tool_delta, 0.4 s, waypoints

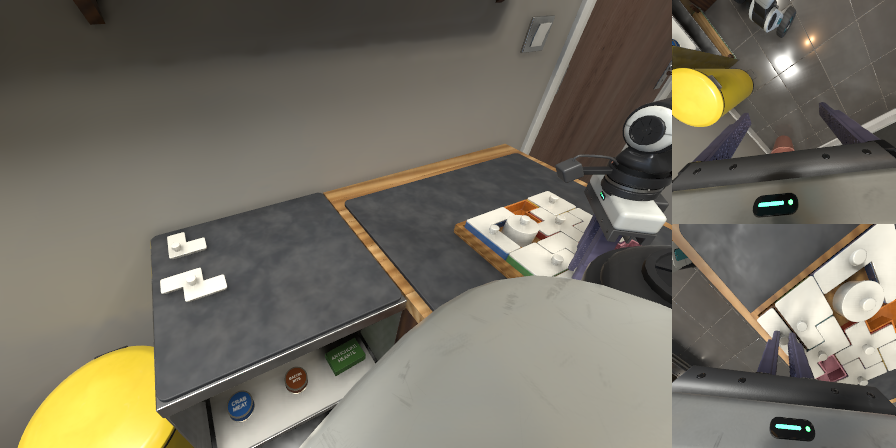R 426 406 359, 8 100 -3, 33 0 94, 16. L -467 351 -223, 0 100 0, 2 0 -100, 128. Base. Head -48 40. Camera 477, 0 64 77, 100 0 0

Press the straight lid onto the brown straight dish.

R501500485500500500484 L500500500 B500500500 E501500
